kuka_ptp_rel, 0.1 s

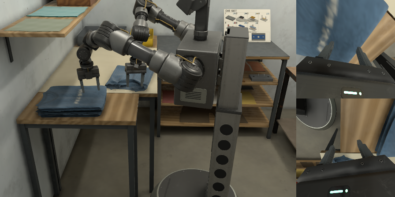R joints 117 10 -108 127 -63 9 -94, 398 -71 101, 6 4 -100, 86 50 7, 69. L joints 113 -4 -130 68 -58 41 -75, 606 52 102, -6 -4 -100, -86 -51 7, 70. Torso joints 632. Base. Camera -78 1418 803, 23 -86 -45, -97 -26 0

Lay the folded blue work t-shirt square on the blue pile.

R: PTP_REL {A1 -0.08, A2 0.03, A3 -0.07, A4 -0.20, A5 0.01, A6 0.04, A7 -0.23}
L: PTP_REL {A1 -0.11, A2 -0.13, A3 -0.17, A4 -0.35, A5 0.03, A6 0.20, A7 -0.17}
SET_base({forward 2.6, left -0.1, turn_left -3.36})
